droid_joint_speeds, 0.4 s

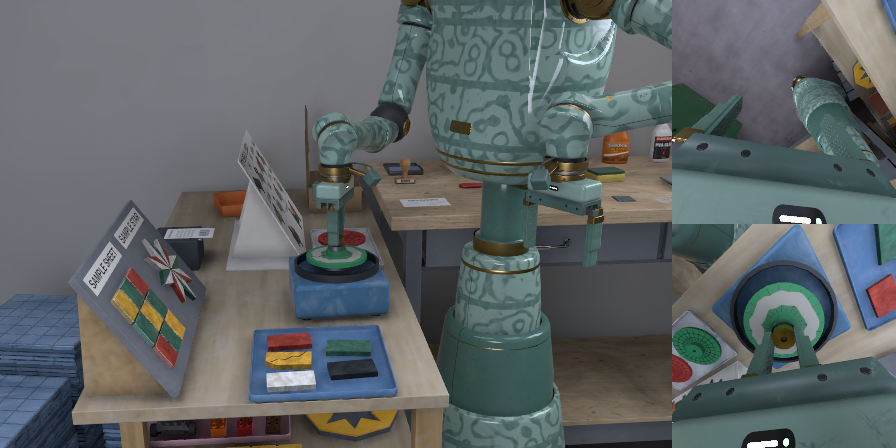R joints 18 0 -30 84 146 123 -141, 396 -90 146, 0 0 -100, 79 61 0, 29. L joints -1 69 -27 121 85 -94 67, 280 373 221, 0 0 -100, 0 -100 0, 110. Torso joints 564. Base. Camera 1246 1111 622, -55 -78 -29, -81 58 -1

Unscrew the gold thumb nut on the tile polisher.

[0.02, 0.05, -0.07, 0.01, 0.08, -0.01, -0.21, 0.63, 0.00, 0.00, 0.00, 0.01, 0.00, 0.00, 0.01, 0.00, 0.000, 0.000, 0.000, 0.000]
